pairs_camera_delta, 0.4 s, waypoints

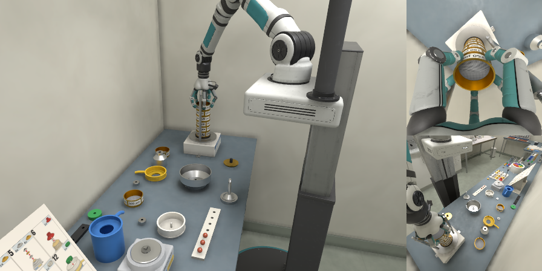R 0 -170 1559, -1 91 41, -97 -10 21, 77, tips 0 -46 147, 44 -15 147, 28 38 147, -27 38 147, -44 -14 147. Base. Camera 749, 1 -91 -41

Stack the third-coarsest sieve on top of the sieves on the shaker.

position x=+0 y=-8 z=-4 grip=+11 thumb thumb_x=+0 thumb_y=-5 thumb_z=+0 index index_x=+5 index_y=-2 index_z=+0 middle middle_x=+3 middle_y=+5 middle_z=+0 ring ring_x=-4 ring_y=+5 ring_z=+0 little little_x=-5 little_y=-2 little_z=+0 | base forward=+0 left=+0 turn_left=+0.0
